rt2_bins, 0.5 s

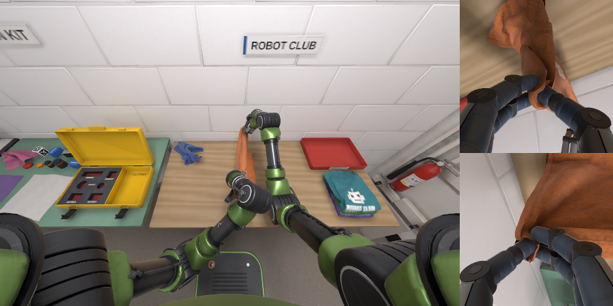R 741 -88 263, 34 34 -88, -94 8 -33, 0, tips 0 -9 145, 12 3 147, -12 4 147. L 424 -48 262, 50 -17 -85, 56 81 17, 0, tips 0 7 145, 12 -5 147, -12 -9 146. Base. Head 0 52. Camera 109 -1 856, 61 0 -79, 0 -100 0

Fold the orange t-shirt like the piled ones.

0 127 155 104 120 135 130 255 128 128 128 128 128 128 128 128 128 127 159 104 117 133 143 255 128 128 128 128 128 128 128 128 128 128 128 128 128 128
